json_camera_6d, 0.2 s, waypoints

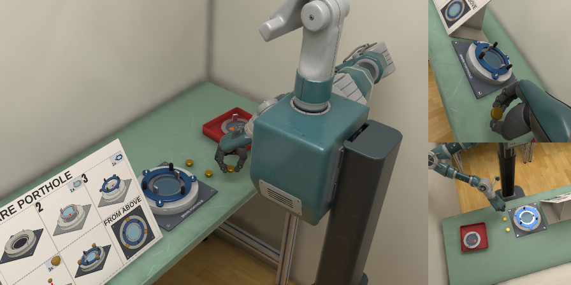R 49 76 1653, -5 79 61, -99 -10 5, 18, tips 14 28 125, 24 62 126, 6 61 125, -10 40 59, -21 40 53. Base. Camera 1112, 3 -80 -60
{"arm": {"position": [0.049, 0.076, 1.653], "rotation": [-0.099, 0.605, -0.790, -0.994, -0.097, 0.050], "gripper": 0.018, "thumb": [0.014, 0.028, 0.125], "index": [0.024, 0.062, 0.126], "middle": [0.006, 0.061, 0.125], "ring": [-0.010, 0.040, 0.059], "little": [-0.021, 0.040, 0.053]}, "base": [0.000, 0.000, 0.000]}

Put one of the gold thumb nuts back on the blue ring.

{"arm": {"position": [0.031, 0.055, 1.621], "rotation": [0.119, 0.604, -0.788, -0.991, 0.027, -0.129], "gripper": 0.003, "thumb": [0.016, 0.043, 0.121], "index": [0.022, 0.054, 0.124], "middle": [0.005, 0.054, 0.122], "ring": [-0.010, 0.041, 0.057], "little": [-0.021, 0.041, 0.052]}, "base": [0.000, 0.000, 0.000]}
